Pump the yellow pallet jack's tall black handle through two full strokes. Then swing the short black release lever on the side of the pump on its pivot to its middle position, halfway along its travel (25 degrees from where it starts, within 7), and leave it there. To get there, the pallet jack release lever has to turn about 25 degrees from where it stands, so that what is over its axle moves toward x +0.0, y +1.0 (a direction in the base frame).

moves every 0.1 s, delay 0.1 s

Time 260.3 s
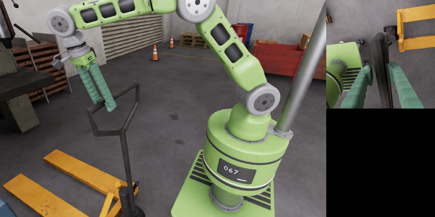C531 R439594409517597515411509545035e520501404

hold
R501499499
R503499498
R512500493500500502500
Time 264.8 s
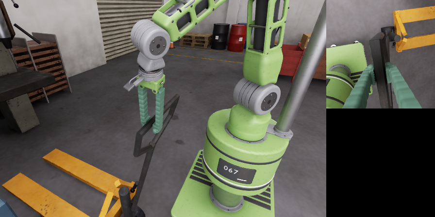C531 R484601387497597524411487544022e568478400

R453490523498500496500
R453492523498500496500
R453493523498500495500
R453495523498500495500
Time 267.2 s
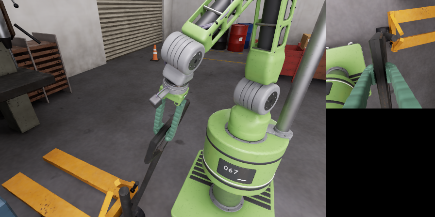C531 R500607379486594530414473543022e577476401

R546520475502500504500
R540519478502500503500
R533516482501500502500
R524512487501500500500
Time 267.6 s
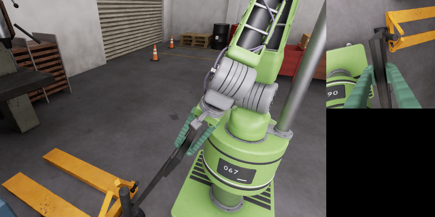C531 R518615370477591534417463542022e581476400

R516508491500500499500
R509504494
hold
hold
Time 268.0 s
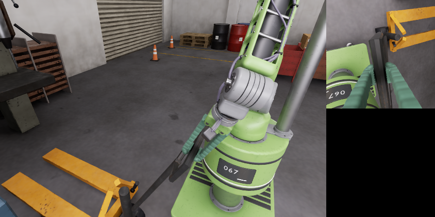C531 R523617367477591535417463541022e581476398

R502501498500500500500
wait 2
R493496502499500499500
R483491507499500497500
R471485513498500496500
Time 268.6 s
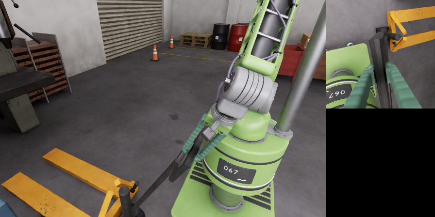C531 R522617368478591534416464542021e581476398

R462481518497500495500
R457480520497500495500
R455481521498500496500
R455483521498500496500
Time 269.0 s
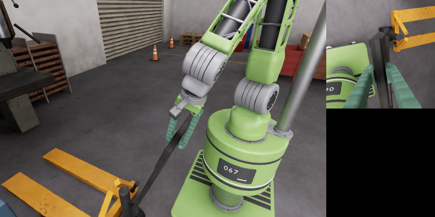C531 R507609376487595530413475543022e579476401

R454484521498500496500
R454486522498500496500
R454487521498500496500
R454489522498500496500
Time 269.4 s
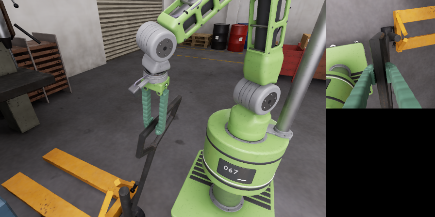C531 R487602386496597525411485544022e568478400

R453490522498500496500
R453491522498500496500
R452493522498500496500
R452494522498500495500
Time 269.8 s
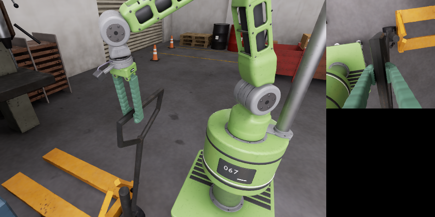C531 R466597396506598520410496544022e550483400

R453496522498500496500
R458497519499500497500
R466499515499500497500
R475500510
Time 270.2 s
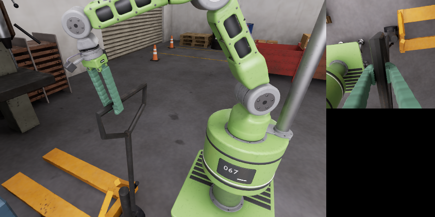C531 R446595406515598516411506544022e528495403

R485500505500500500500
R504500495501500502500
R522501486502500504500
R538502478503500505500
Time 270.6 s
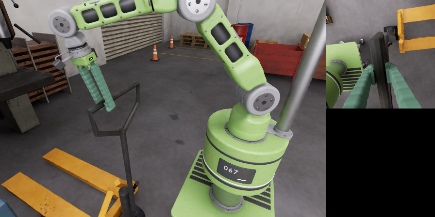C531 R440595409517598515411508545022e522500404

R546503474503500506500
R549505473503500505500
R550506472503500505500
R550508472503500504500
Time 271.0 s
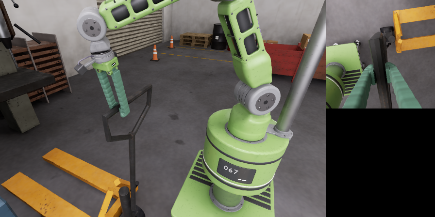C531 R457596401506598520411496545022e543486400

R549509473503500504500
R549511473502500504500
R548512473502500504500
R543512476502500503500
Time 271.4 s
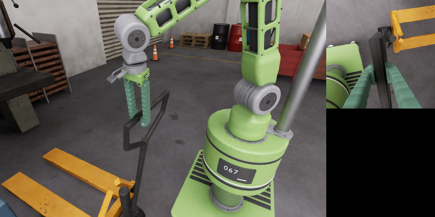C531 R478599390496597525412485544022e563479400

R535510480501500502500
R526508485501500501500
R517505489
R505501495
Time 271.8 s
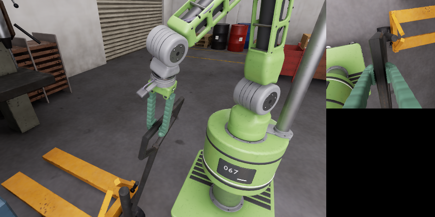C531 R493604383490595528413478544021e574477401

R492497502499500497500
R480493508498500496500
R471491512498500495500
R463490517498500495500
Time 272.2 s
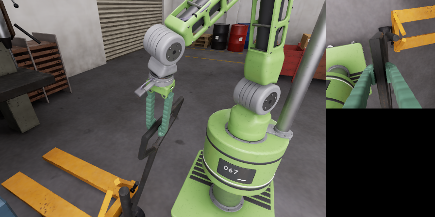C531 R490603384493596527412482544022e571477400

R457489519498500495500
R454490521498500495500
R453491521498500495500
R453493521498500496500
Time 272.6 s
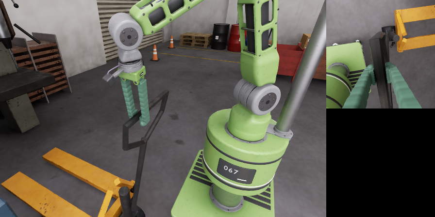C531 R472598393503598522411493544022e556481399

R452494521498500496500
R452495521498500496500
R453497521498500496538
R460498517498500497500
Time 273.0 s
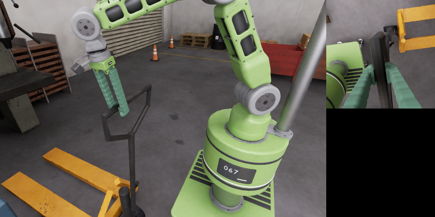C531 R451595404513598517411504545022e534491402

R470499512499500498500
R484500505
hold
R500499500
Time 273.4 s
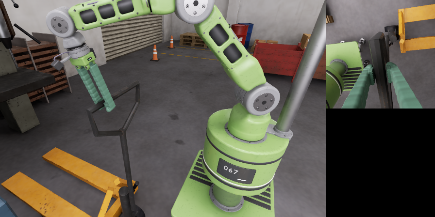C531 R438595410518597514411510545031e519502404

R499500501500500501500
hold
hold
hold
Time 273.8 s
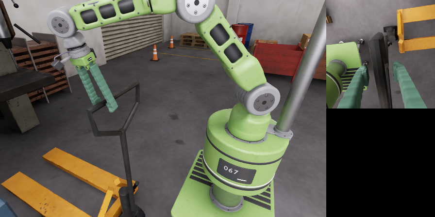C531 R438595410517597515411509545060e519502404

R498487498
R496474496500500501500
R501465494499499506500
R508461493498498511500
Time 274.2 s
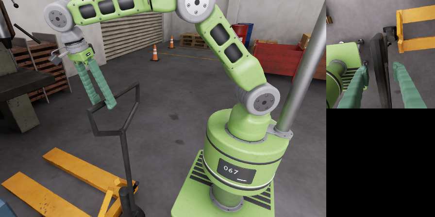C531 R437589409516598515411508544060e520501404

R520462493497498513500
R529472493496498512500
R534485494496498510500
R536496495496499508500
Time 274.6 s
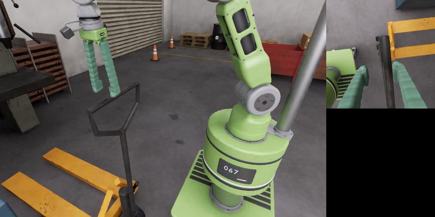C531 R445574406498599511409494542060e542486405

R536508494496499506500
R534519494495498505500
R531530495495498505500
R528539496496499504500
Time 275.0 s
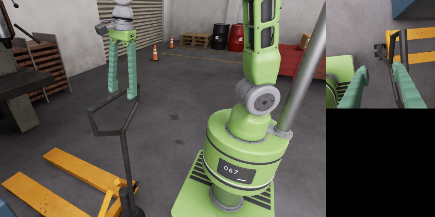C531 R460577403486599504410485540060e567478407

R523545497497500504500
R518548499497500503500
R515549503498500503500
R512551506499501503500
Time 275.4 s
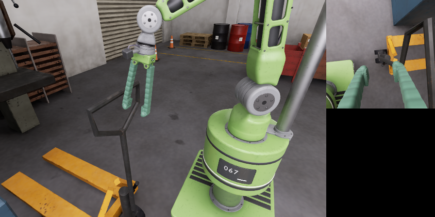C531 R471596402479598499410481540060e576476408

R510551509499501503500
R508550512500501503500
R507549515501502503500
R506549517502502503500
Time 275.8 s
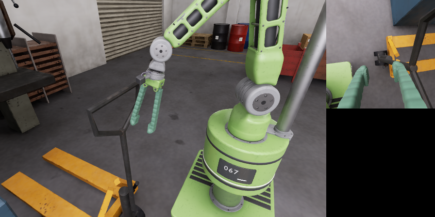C531 R475619406474597498412478542060e571477409

R504548519502501503500
R503548522503501503500
R502547524503501502500
R502546524503500502500
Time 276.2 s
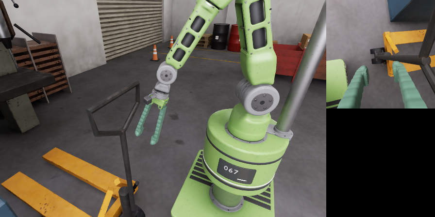C531 R477640415470596501414473543060e555481411

R500547525503500502500
R499547525502499503500
R498547526501498503500
R497547525500498502500
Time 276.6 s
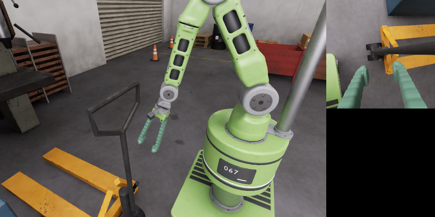C531 R477661424468595504414469541060e534491417

R495548522499498502500
R494548519498498503500
R493548517497498504500
R493549516496497504500
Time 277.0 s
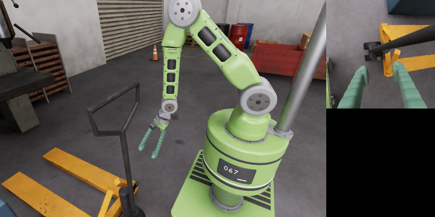C531 R475683434465593500414467539060e515510431

R492550514495496504500
R492550513494496504500
R491549512494496504500
R491549512494495505500
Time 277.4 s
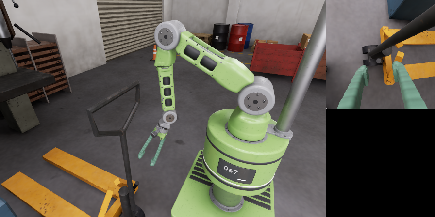C531 R472705440460591490414466537060e504533449

R491547512493495505500
R490545511493494505500
R490542510494494505500
R490540508495494505500
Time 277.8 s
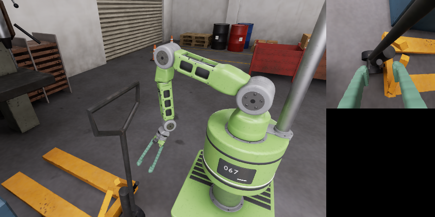C531 R467726445455586477413464533060e503558465

R489537506495493504500
R488534503495493504500
R490528500496494503500
R493521498497495502500
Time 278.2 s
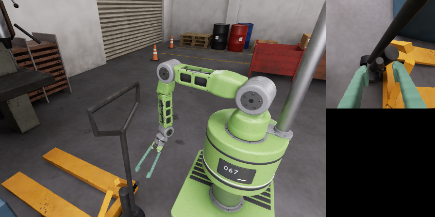C531 R462743448453581464412461527060e506580473

R496510498
hold
R499500500
hold
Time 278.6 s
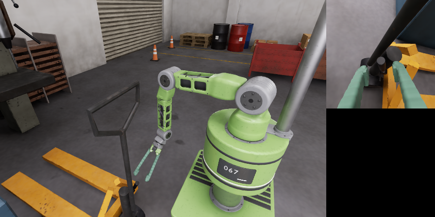C531 R461749447454579460412460525060e507587474

R499502500500500500490
R493508495
R486518490
R481528485
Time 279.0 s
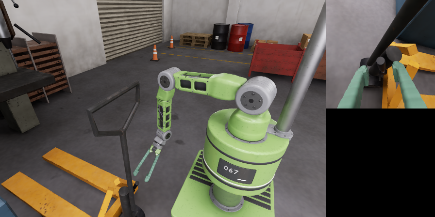C531 R459750446453579460412460525059e506589473

R480531484501501501460
R485524488501501501460
R491514493501500501460
R496505497500500501462
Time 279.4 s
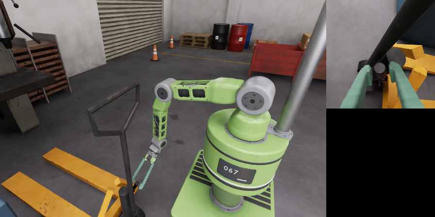C531 R452762440454579460412460524038e503601465

hold
R499500500
hold
hold
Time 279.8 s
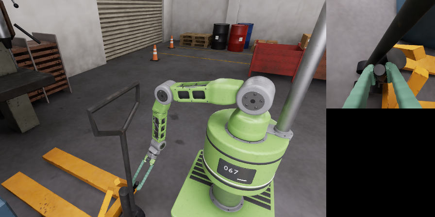C531 R451763439453579460412460524023e503603464

R501501499502501503500
R503502498503501506500
R506504496505499510500
R508506495507499514500
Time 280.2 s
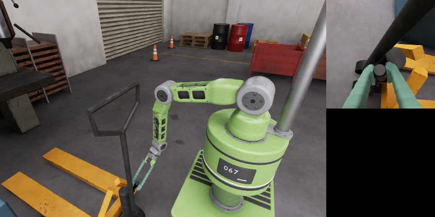C531 R451764439450578462413457525023e503603464

R510507494507499515500
R510509494508499515500
R509509494508499515500
R509510494508499515500
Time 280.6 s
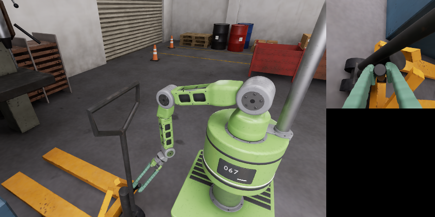C531 R454766438436570469423439520024e505611464

R507509495506499513500
R506508496505499510500
hold
hold
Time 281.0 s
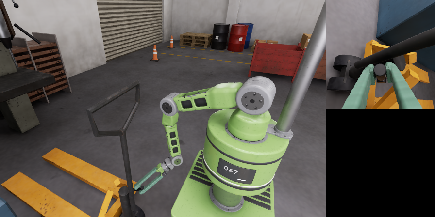C531 R456768437425561475435425514024e510622463

hold
R501503498501499502518
hold
hold
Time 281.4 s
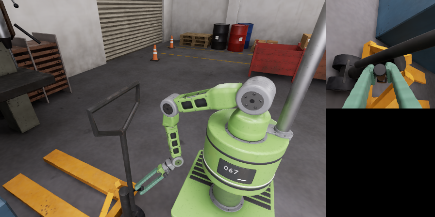C531 R456768436425561475435425513023e510622464

hold
hold
R501500500
R502498501500500500540
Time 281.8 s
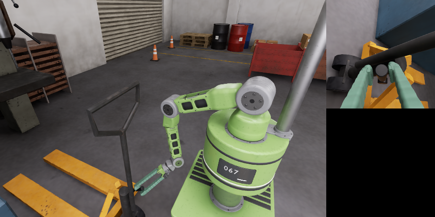C531 R457769436424560475436424512041e511624463

R508491504499500498540
R516483507498500496540
R526475510499500497536
R533470512
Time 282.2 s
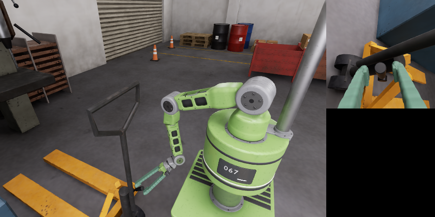C531 R460765438426562474434426513062e511619468

R531466511
R525465508
R518470505
R512478504
